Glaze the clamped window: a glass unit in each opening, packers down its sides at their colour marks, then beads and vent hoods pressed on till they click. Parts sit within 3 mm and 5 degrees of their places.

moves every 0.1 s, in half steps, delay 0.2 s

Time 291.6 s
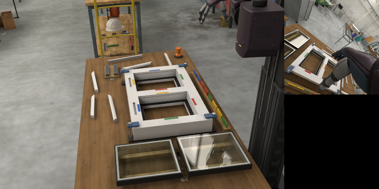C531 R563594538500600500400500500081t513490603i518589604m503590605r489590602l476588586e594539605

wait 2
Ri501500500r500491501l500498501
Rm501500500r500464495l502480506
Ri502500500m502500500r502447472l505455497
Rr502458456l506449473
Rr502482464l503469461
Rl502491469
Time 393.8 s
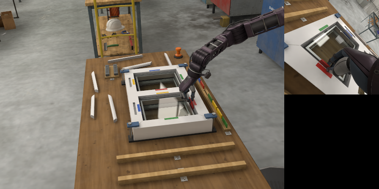C531 R543685539526596503405526483000t512532604i520545605m504545605r491536547l482535543e602627589

R511498499506500481500t500508498i499496499m500496499e490486478
R513500498502500483500t500502499i499498499m499498499e489480485
R517502499499498492500t500498500i500499499m499499499
R518502500500494497500t500496500i500501499m499500499
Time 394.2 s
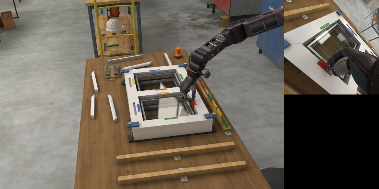C531 R545685539534594505408535484003t512533604i520549606m505549606r491536547l482535543e601625587

R517504502501492499500t500498501i500497499m499497499
R517508502501490499500t500497500i499498499m499498498
R517510502501490499500t500493500i499501499m500502498r500499501l500499501
R517510502500490497500t500489500i499506499m500507498r500499504
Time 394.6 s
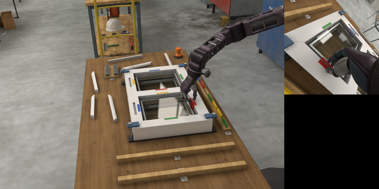C531 R546685539534594507408534480011t512530605i521554606m504553607r491536547l482535543e601624588

R514506502500488497500t500494500i499501498m501503498r500499503l501498503
R510506501501488499500t500492500i499505498m501507498r500499506l501498503
R504506501501490499500i499503499l501499504
R503506500i499502499m501504499
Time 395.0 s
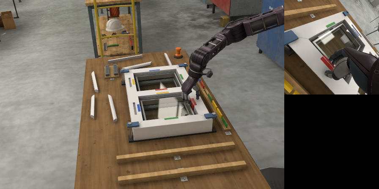C531 R547686540534594510411535472031t512520604i520564605m505562604r491534553l482533546e601625589

Ri499500500m500500501r500500502l500500502
R501502499m500498501
Ri500500501m500498501l500500501
Ri500500501l500500501
hold
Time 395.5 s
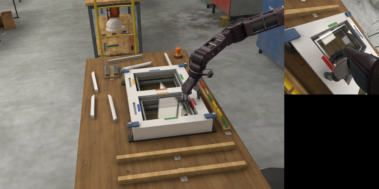C531 R547686540534593511411536471034t512517604i519563604m506563605r491534555l482533549e601625588

Ri500500501
R501500499i501500501
R499500499i501500501
hold
R497502497
R496500499
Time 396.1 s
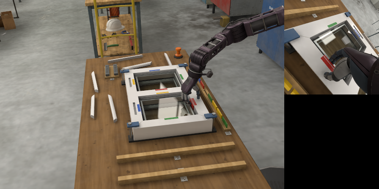C531 R547686540534593511411536471033t512517604i520562605m506563605r491534555l482533550e601625588

R493500499
R491488498498500506500
R494468498495500517500i501503500
R506450505492502533500t501505500i500494500m500496500
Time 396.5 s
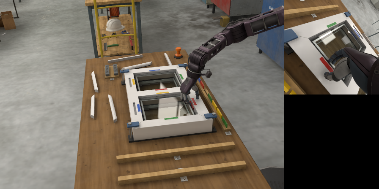C531 R545686540533594510411535471033t512517604i520562606m506563605r491534555l482533550e601625587

R525446520486504549500i500494500
R552454541486508549500i500494500m500495500
R578472566489512533500t500504500i500497500m500495500
R594490584495518514500t500504499i499497499m500499499e569510609
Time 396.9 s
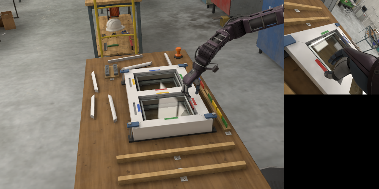C531 R548676543506600502404507472024t513521604i520557606m506558605r491534555l482533550e606625605

R599504590499520504500t500502500i500499500m500498500e574506600
R588528578500518500500t500503499i500497499e571512577
R567560560501514499500t500499500i501500500e562526550
R540580536i500501500
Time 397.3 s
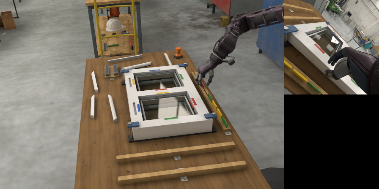C531 R568678562499600500401499485017t513525604i520554605m506555605r491534555l482533550e620628625

R516574515
R506550502
R501524499
hold
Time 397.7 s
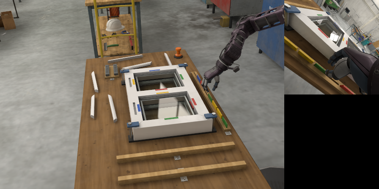C531 R571690565500600500401500487019t513523604i520555605m506555605r491534555l482533550e627634627

hold
R503498497500502500500
hold
hold
R500516497
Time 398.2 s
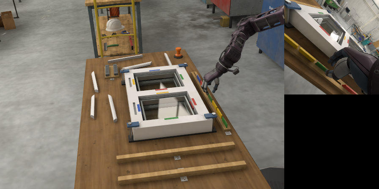C531 R571691565500600500401500487019t513523604i520555605m506555605r491534555l482533550e627634627

R499530499500502500500
R500534497
R501524499
R501514499
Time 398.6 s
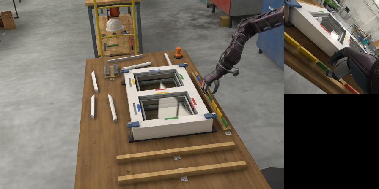C531 R571695565500600500401500488019t513523604i520555605m506555605r491534555l482533550e627637625

hold
hold
hold
Rt500503500i500496500m500495500
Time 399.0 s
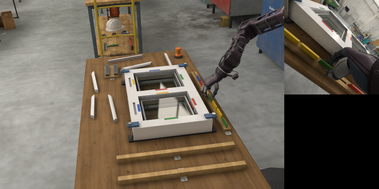C531 R571697565500600500401500488019t513523604i520555605m506555605r491534555l482533550e628637625

hold
Rt500503500i500495500m500495500
Rt500503500i500495500m500495500
Ri500495500m500495500
Rt500503501i500495500m500495500
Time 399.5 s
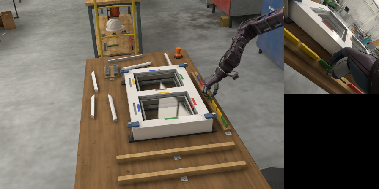C531 R571697565500600500401500488010t513527604i520550605m506549605r491534555l482533550e628637625

Rt500503501i500495500m500495500
Rt500504500i500495500m500499500
Rt500506500
Rt500506499i499499499
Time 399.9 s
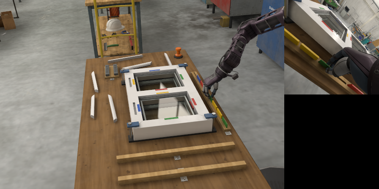C531 R571697565500600500401500488001t513531605i521544606m506545606r491534555l482533550e628637625

Rt500504498i499496498m499496498
Rt501510496i498492497m499493497r500500498l501500499
Rt502516493i497489496m499490495l501500498
Rt502517493r500500497
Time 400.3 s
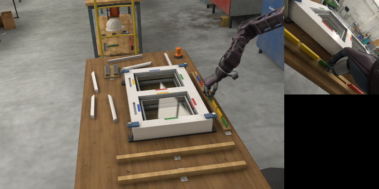C531 R571697565500600500401500488000t513532604i521544606m505544605r491534554l482533549e628637625

Rl501500498
R501496499r500500498l501500498
R501480499r500500498l500500498
R501460499r500500498l500500498
R503436497e490466515
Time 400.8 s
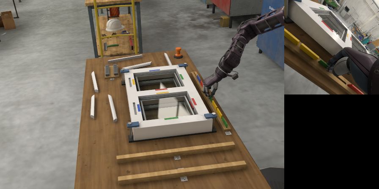C531 R571695565500600500401500488000t513533604i520543606m506543605r492534551l483533546e628637625

R500420500r500500498l500500498e485458516
R491402508e484446521
R476396521
R447420544t501517493r500501498l500501499
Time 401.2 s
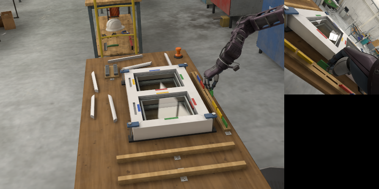C531 R570682565500600500401500488000t513533604i520543606m506543605r492534549l482533544e625630628

R423456566
R409484582
R403494585
R403498585
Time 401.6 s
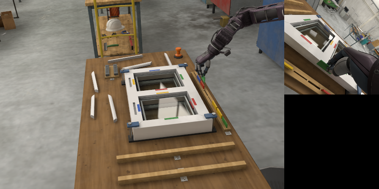C531 R557670577500600500401500488000t513533604i520543606m506543605r492534548l482534543e624621632

R406500582
R414518576
R426536565e471504469
R453550541e476512470
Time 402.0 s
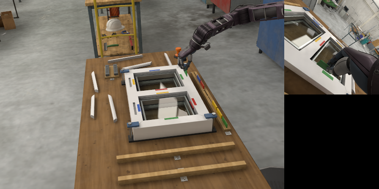C531 R538671594500600500401500488000t513533604i520543606m506543605r492534548l482534543e620618629

R478550518
R497536503
hold
hold
